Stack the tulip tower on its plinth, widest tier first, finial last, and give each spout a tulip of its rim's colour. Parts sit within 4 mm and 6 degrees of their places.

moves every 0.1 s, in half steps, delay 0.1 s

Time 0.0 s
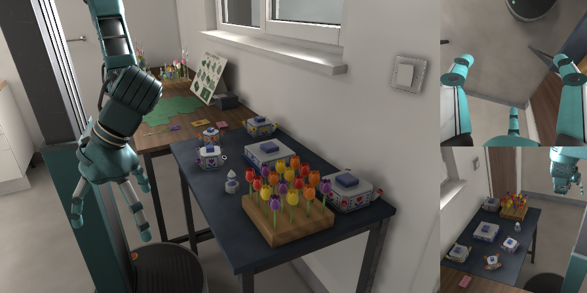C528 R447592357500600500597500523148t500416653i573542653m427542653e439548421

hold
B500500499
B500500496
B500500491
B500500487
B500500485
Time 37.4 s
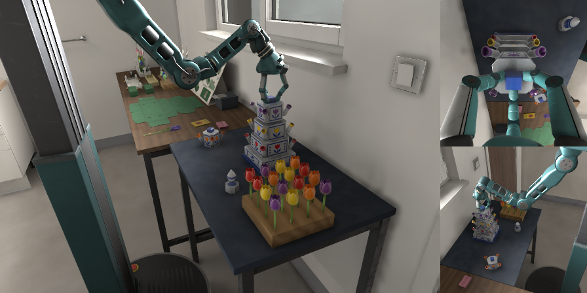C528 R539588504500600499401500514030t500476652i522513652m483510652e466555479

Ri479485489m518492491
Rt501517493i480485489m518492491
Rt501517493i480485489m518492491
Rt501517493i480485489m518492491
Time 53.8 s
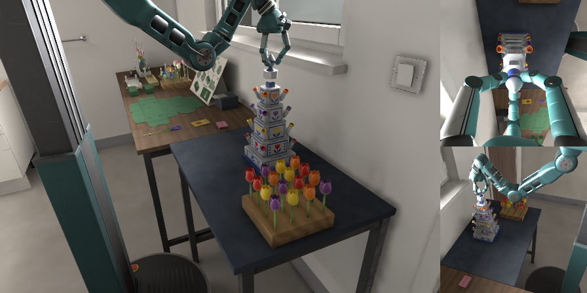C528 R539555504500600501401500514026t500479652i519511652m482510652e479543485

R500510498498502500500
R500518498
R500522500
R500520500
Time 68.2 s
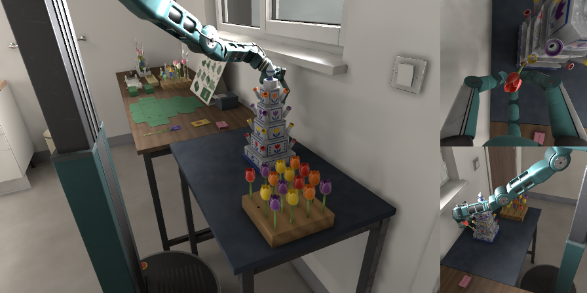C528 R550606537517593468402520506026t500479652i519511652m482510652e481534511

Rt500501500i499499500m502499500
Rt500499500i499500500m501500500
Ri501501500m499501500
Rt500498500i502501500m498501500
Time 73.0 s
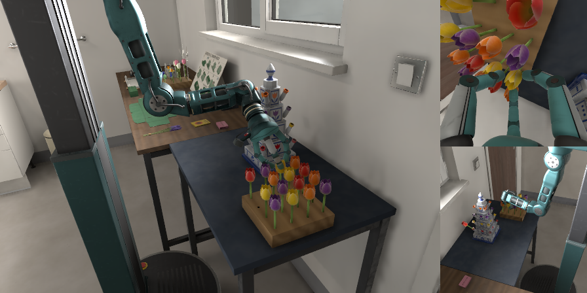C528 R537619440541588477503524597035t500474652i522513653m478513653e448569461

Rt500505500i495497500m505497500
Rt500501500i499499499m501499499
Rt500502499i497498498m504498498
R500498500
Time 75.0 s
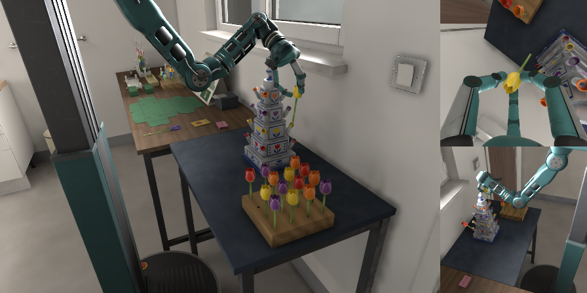C528 R557572480536592485463529588027t500478652i519511652m482511653e477556479

R530448590491476503500
R521456595491476503500
R506476598492474501500
R489500600490474498500
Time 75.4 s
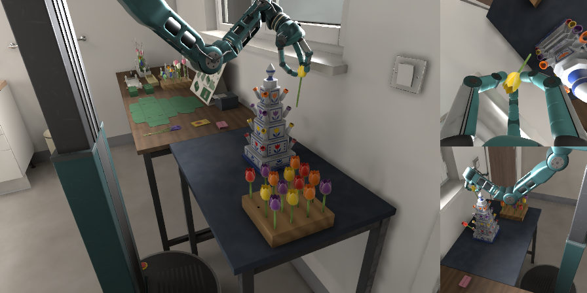C528 R564560502536592485445534576027t500478652i519511652m482511653e485544494

R474528595490478498500
R467546590492480499500
R466560583489482504500
R470564580488484510500
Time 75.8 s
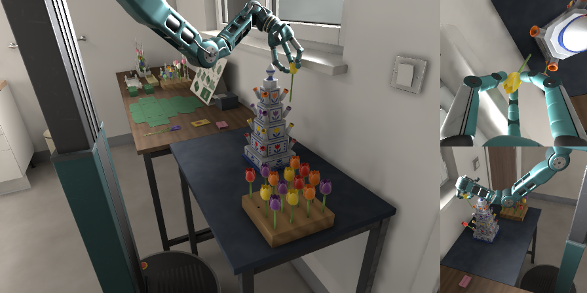C528 R559567523538591484433539563027t500478652i519511652m482511653e478544502

R478556571485488518500
R484544558484490522500
R489526539489494518500
R493514519494496513500
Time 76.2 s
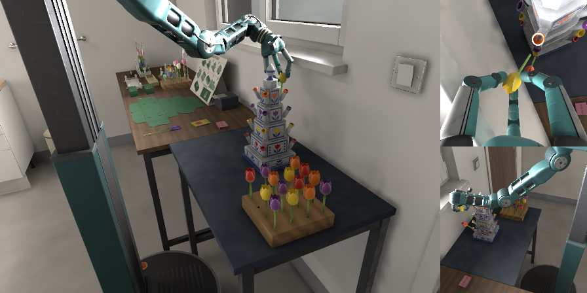C528 R554578536529593477424537553027t500478652i519511652m482511653e479536510

hold
hold
hold
hold
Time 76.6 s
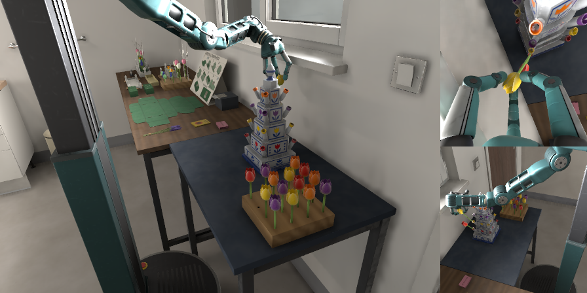C528 R553579538524594475421534551027t500478652i519511652m482511653e481532513

R498510498494498499500
R495520493490496498500
R494528489
R492532485
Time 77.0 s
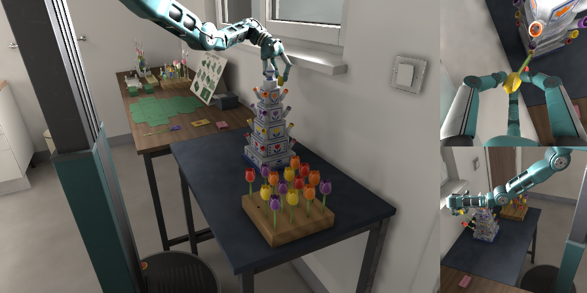C528 R552582537525592471420537548027t500478652i519511652m482511653e480533512

R493530483500500498500
R494530485
R497526491496500501500
R500520498493500503500
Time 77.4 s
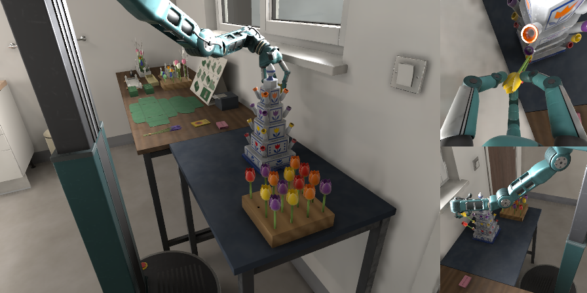C528 R551588534526592471421537548027t500478652i519511652m482511653e478537510

R502510502496500501500
hold
hold
hold
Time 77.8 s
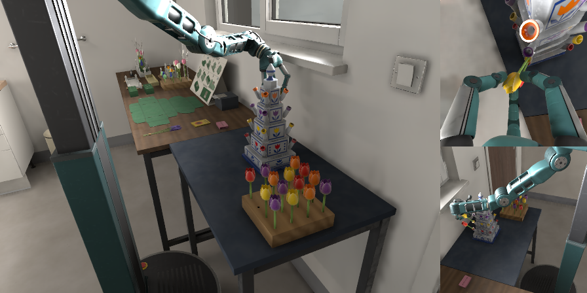C528 R551591534525591468420538546027t500478652i519511652m482511653e479535512

hold
hold
Rt500501500i499499500m501499500
Rt500499500i499500500m501500500
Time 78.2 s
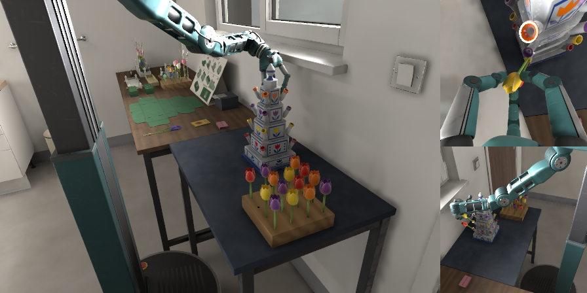C528 R551591534525591468420538546027t500478652i519511652m482511653e479535512

Ri501501500m499501500
Rt500498500i502501500m498501500
Rt500498500i502501500m498501500
Rt500497500i502501500m498501500
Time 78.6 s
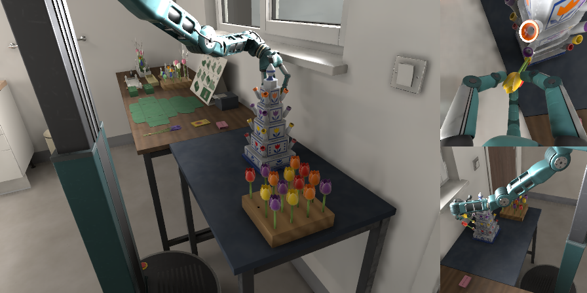C528 R551591534525591468420538546029t500476652i520511653m481511653e479535512

Rt500498500i502501500m497501500
Rt500499500
R498492502t500498500i503502500m497502500
R493480505
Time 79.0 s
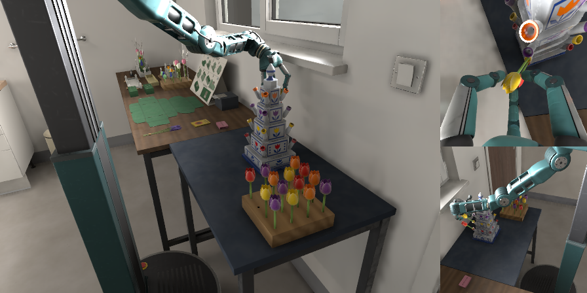C528 R551591534525591468420538546035t500474652i522513653m478513653e479535512

R486462510
R476440512500502500500
R459432501500504500500
R439440476498506500500
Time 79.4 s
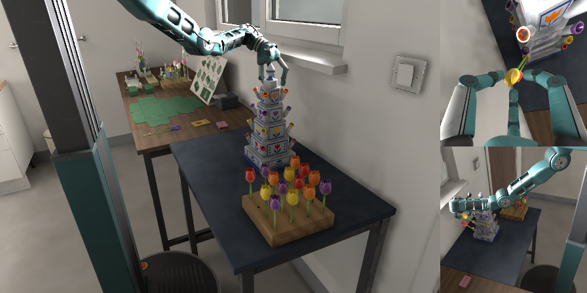C528 R547581536525592469421538547039t500472653i524514653m476514653e476538511

R425454451498506500500
R420464434500508500500
R424472422502508500500
R431478415502506498500
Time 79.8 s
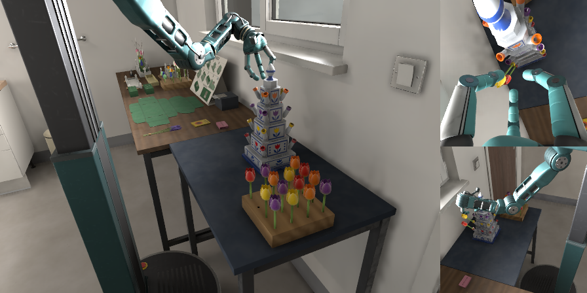C528 R533572527524592468423538551040t500472653i524514653m476514653e468548505

R443486407504506499500
R456498397504506501500
R473512392506508501500
R488522391508508501500
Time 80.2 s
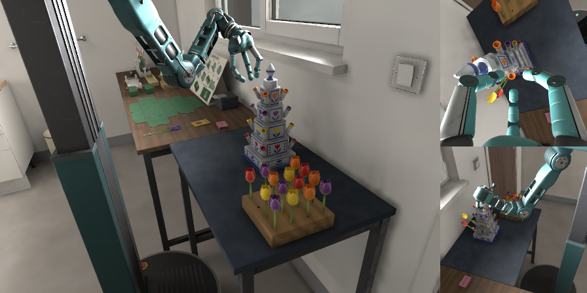C528 R520569508524593471425537555040t500472653i524514653m476514653e459560492

R498528390508506501500
R504534393508506499500
R506536393508506499500
R505536395509506497500
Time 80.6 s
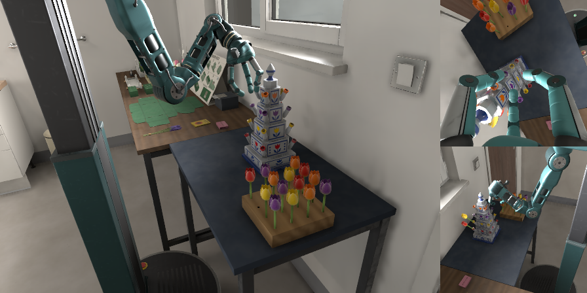C528 R519576481522595477428532562040t500472653i524514653m476514653e451568471

R507538398509508497500
R507538398509508495500
R507540396507508495500
R505540395507508495500
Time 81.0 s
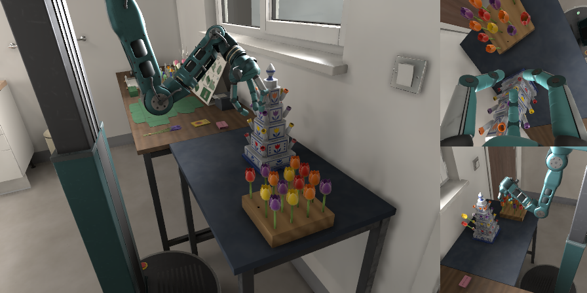C528 R520583461523596483432528567040t500472653i524514653m476514653e444570463

R505542397507510495500
R507542398505510493500
R507542398505510493500
R505542397503510492500
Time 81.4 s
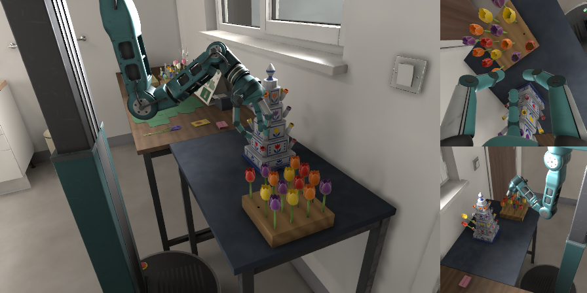C528 R521593436526596487439526574040t500472653i524514653m476514653e435570459

R505542397503510492500
R505542397503512492500
R505542399501512494500
R504542405499512494500
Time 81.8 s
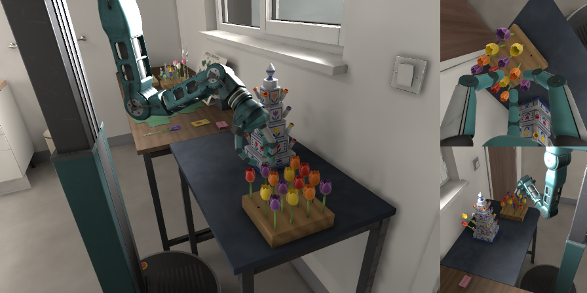C528 R522602413530595489447526580040t500472653i524514653m476514653e437570458

R503534423499510496500
R503522448498506498500
R503514472
R502506488500502500500
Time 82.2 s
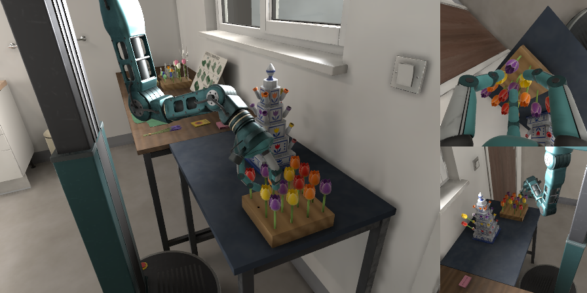C528 R522609399531594487452527583040t500472653i524514653m476514653e440570455

R500500498
hold
hold
hold
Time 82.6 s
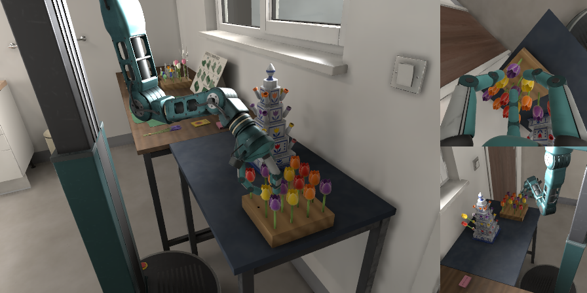C528 R522609398531594487453527584040t500472653i524514653m476514653e441570455

R504514499
R509528495
R513536494
R515538494t500503500i497498500m503498500
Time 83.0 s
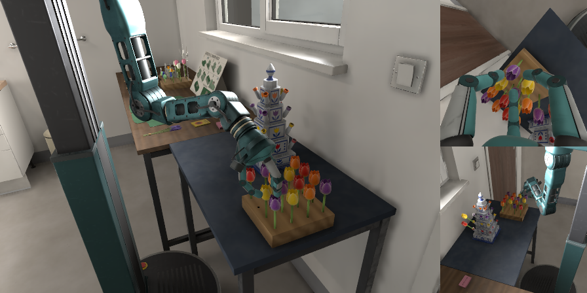C528 R523612397531594487453527584040t500472653i524514653m476514653e441570454

R513532496t500505500i495497500m505497500
R509524497t500505500m505497500
R504514499t500505500i495497500m506497500
R500504500t500505500i495497500m506497500
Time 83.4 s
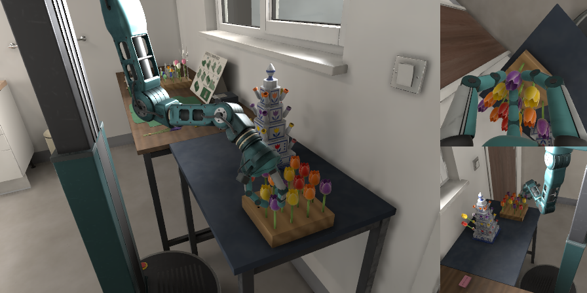C528 R526620396531594487453527584030t500477653i520512653m480512653e444569453

Rt500501500i499499500m502499499
Rt500502499i497498498m504498498
hold
hold
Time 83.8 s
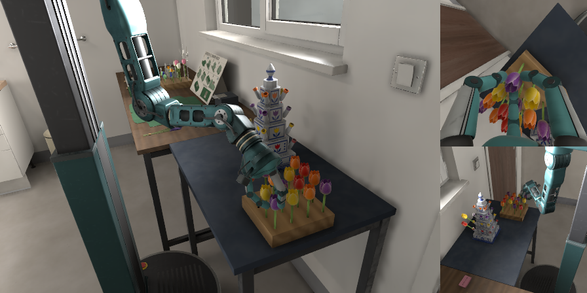C528 R526620396531594487453527584028t500478653i519511653m481511653e443569453

R500486500
R500468500
R500442500
R502420502498498500500
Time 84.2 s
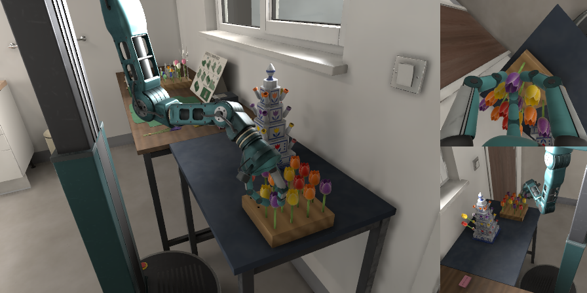C528 R526615396531594487453527584027t500478653i519511652m482511653e444569453

R504404511493494503500
R509400522489492504500
R514404537485488508500
R521412554482486509500
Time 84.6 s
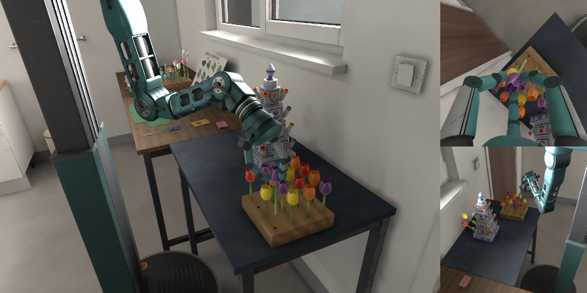C528 R527594400530594482448532579027t500478653i519511652m482511653e447569453

R527424567483486507500
R532436578487488506500
R534448585491490505500
R538458589493490505500
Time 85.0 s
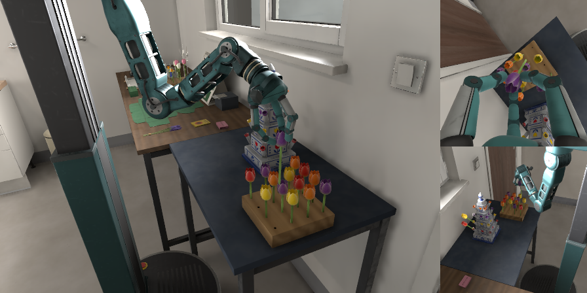C528 R533578415527593474439538570027t500478653i519511652m482511653e454568455

R539468594495490505500
R538476598495490503500
R536480597495490503500
R536482599495490503500
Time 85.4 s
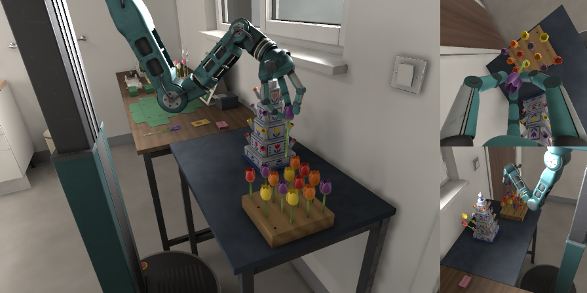C528 R542572436527592471433539563027t500478653i519511652m482511653e463565462

R536484599498492502500
R534484599498492502500
R534482599498492502500
R534482601495492503500
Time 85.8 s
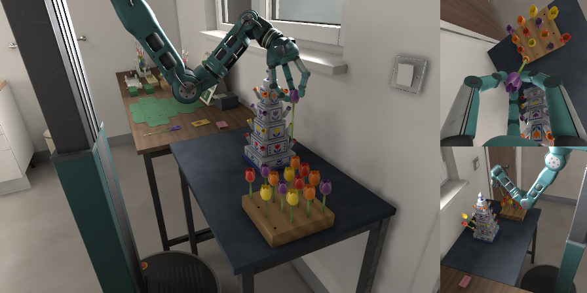C528 R549568458527592470428539557027t500478653i519511652m482511653e471560471

R532482601495492503500
R532482601498492502500
R530480600498490502500
R526480600496490501500
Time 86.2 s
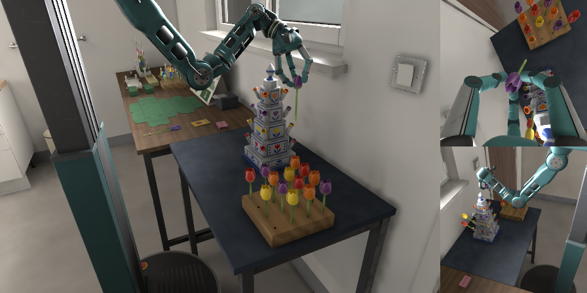C528 R557564480527591469424540552027t500478653i519511652m482511653e479553483

R522482601495492503500
R517484602497492504500
R509488605497492506500
R499494605497492508500
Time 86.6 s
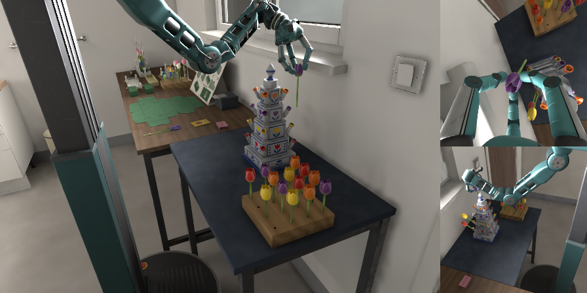C528 R561560499526591467421540546027t500478653i519511652m482511653e483545493

R486500605496492510500
R475506601494494511500
R466512592493494515500
R464516579495494515500
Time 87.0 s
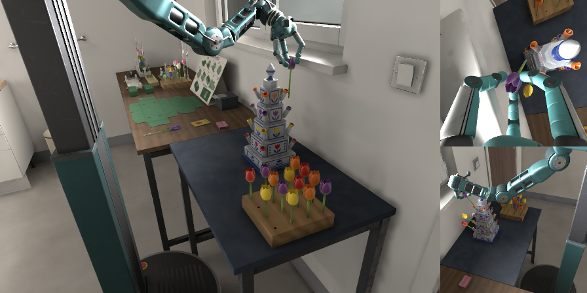C528 R558560522521591465416535540027t500478653i519511652m482511653e485534507

R474514557496496513500
R484510534496498510500
R491506515499498504500
hold
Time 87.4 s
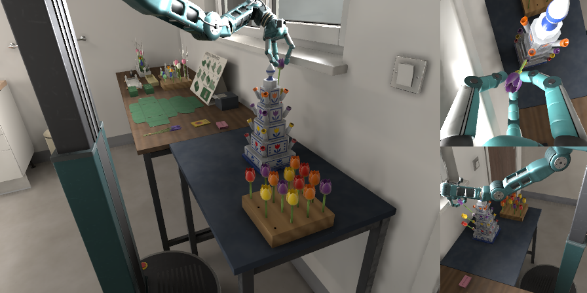C528 R552563535513591461411529536027t500478653i519511652m482511653e485524516

hold
hold
hold
R499508496498498498500
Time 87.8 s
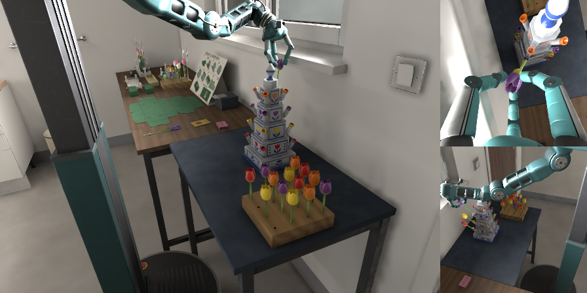C528 R552564536513591462411528536027t500478653i519511652m482511653e484524516

R498518489
R496526485498498498500
R495530483
R492532485
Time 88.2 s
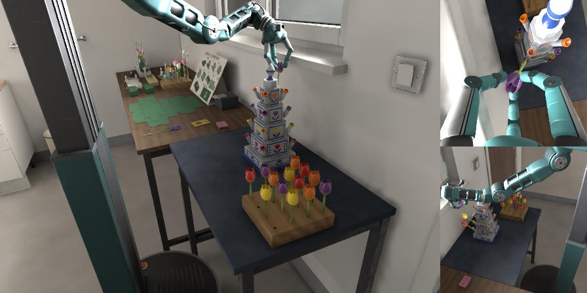C528 R551568534516591461411530534027t500478653i519511652m482511653e482530513

R494530487
R497526491498500502500
R498522498493500503500
hold
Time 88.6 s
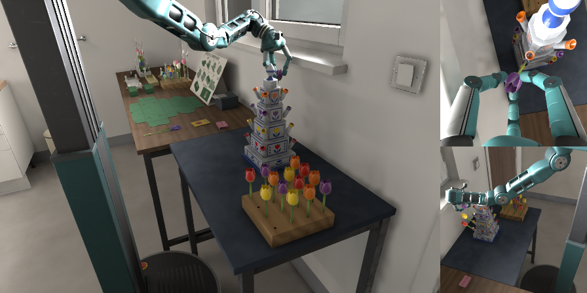C528 R550574531515590460411530534027t500478653i519511652m482511653e482532512

hold
hold
hold
R500500498
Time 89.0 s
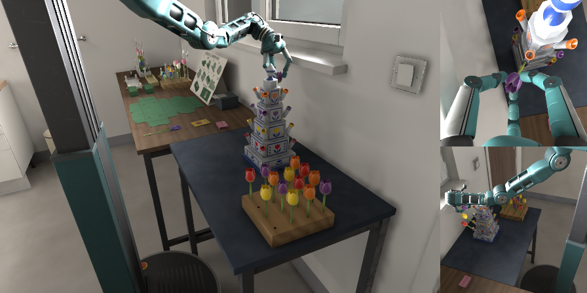C528 R550575531514590458411530534027t500478653i519511652m482511653e482531512

hold
hold
hold
hold
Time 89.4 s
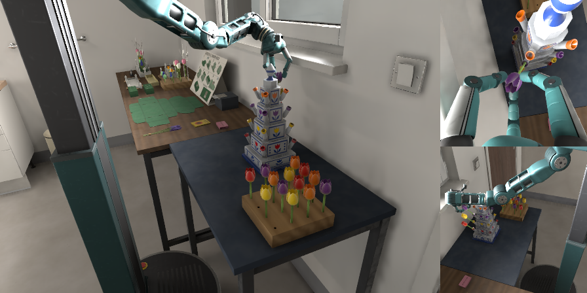C528 R550575531514590458411530534027t500478653i519511652m482511653e482531512

R498500498i499499499m501499499
Rt500499500i500500501m501500500
Ri501501500m499501500
R500500500t500498500i502501500m498501500
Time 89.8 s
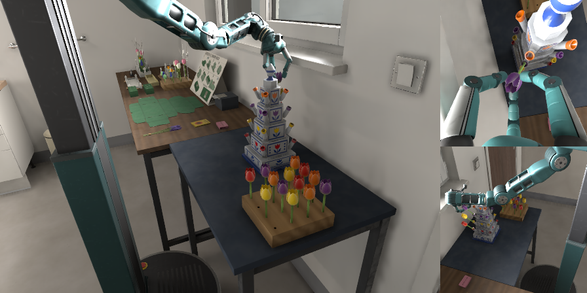C528 R550575531514590458411530534028t500477653i519511653m481511653e482532512

Rt500498500m498501500
Rt500497500i502501500m498501500
Rt500498500m497501500
hold
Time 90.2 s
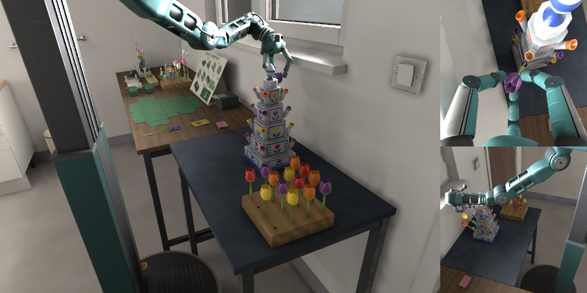C528 R550575531514590458411530534033t500475653i521512652m479512653e482532512

R499492504t500498500i503502500m497502500
R496480510
R496464513i502501500
R495446515500502500500
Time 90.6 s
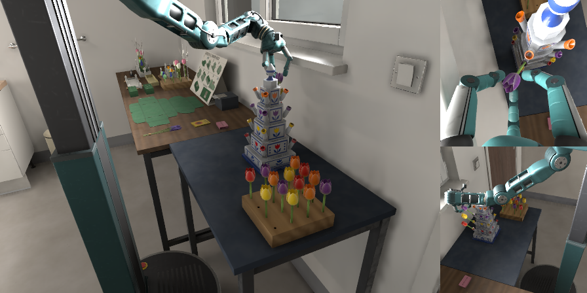C528 R550572532514590458411530534038t500473653i524514653m476514653e482530514

R505442497504502503500
R520452465506502503500
R536472431507504505500
R543492410511504506500
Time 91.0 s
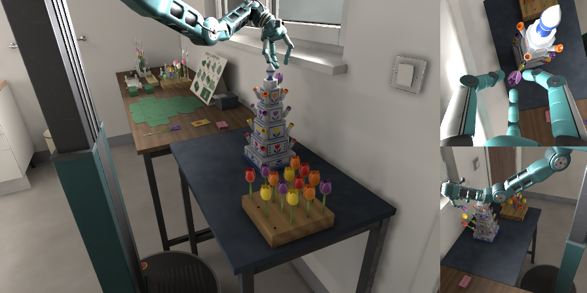C528 R551562531513591460411528535039t500472653i524514653m476514653e484529513

R541512397512504504500
R534526396512502504500
R523536398510500502500
R513544401510502500500
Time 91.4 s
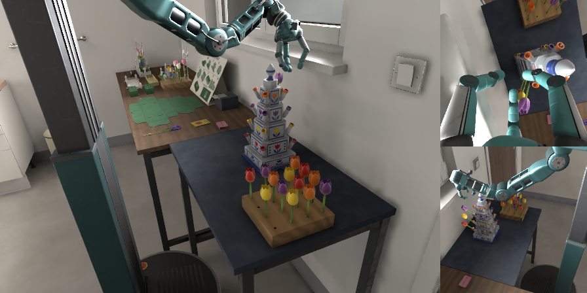C528 R560564510508594468411522540039t500472653i524514653m476514653e489537499

R504550401510502500500
R498554402510502500500
R492556403511502498500
R487560407511502496500
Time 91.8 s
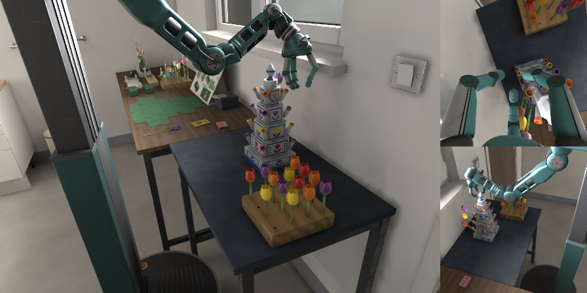C528 R561574488508597476411518542039t500472653i524514653m476514653e486548484

R483562410511502496500
R478566413509500497500
R473568416509500497500
R469570420509502495500
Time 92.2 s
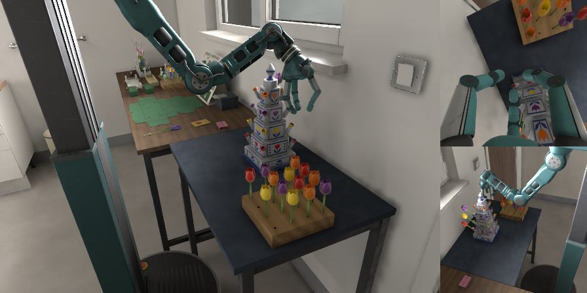C528 R556590466510598484412517545039t500472653i524514653m476514653e473560467

R468568422507502495500
R468566424507502495500
R472556435505502495500
R479542454505500497500
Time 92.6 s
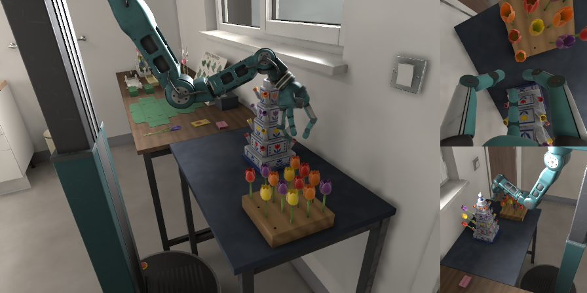C528 R550603451513599490413517547039t500472653i524514653m476514653e463565461

R488524474502500498500
R496510489
hold
hold
